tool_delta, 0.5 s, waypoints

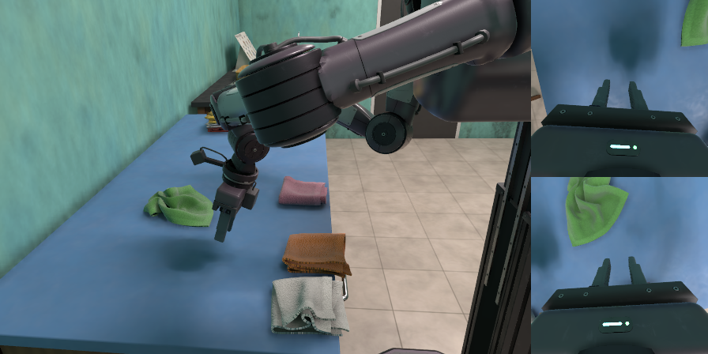R -76 369 1019, -37 93 8, 24 1 97, 32. L -105 433 707, -31 95 5, 24 3 97, 34. Base. Camera 1285, -2 41 91, 100 4 0

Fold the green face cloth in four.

R500500500 L519494516503503481500 B500500500
